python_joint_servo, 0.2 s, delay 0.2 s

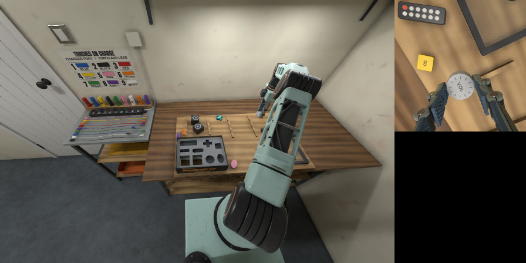R joints 33 63 7 49 -7 68 -105, 615 -341 120, 1 0 -100, -98 21 -1, 46. Torso joints 393. Base. Camera -4 129 724, 62 -4 -78, -7 -100 0
arm.servo_j([0.580, 1.107, 0.130, 0.851, -0.127, 1.182, -1.833])
arm.gripper.move(0.046)
torso.move(0.393)
base.move(0.000, 0.000, 0.000)

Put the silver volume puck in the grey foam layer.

arm.servo_j([0.548, 0.819, 0.114, 1.312, -0.096, 1.011, -1.647])
arm.gripper.move(0.038)
